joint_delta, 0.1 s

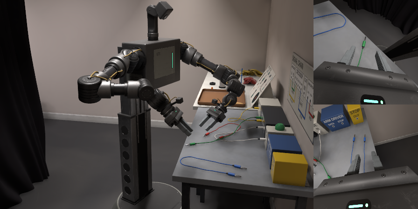R joints 54 76 -64 129 -42 -31 -77, 513 -355 1023, 69 25 -68, 34 -94 0, 34. L joints 62 18 -78 87 -65 16 -148, 421 -29 919, -40 -65 -65, -85 53 1, 60. Torso joints 805. Base. Camera 1152 -1458 1551, -57 77 -30, 81 59 -2

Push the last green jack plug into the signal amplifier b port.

R500500500500501500499500 L479481483472519486478474 B500500500
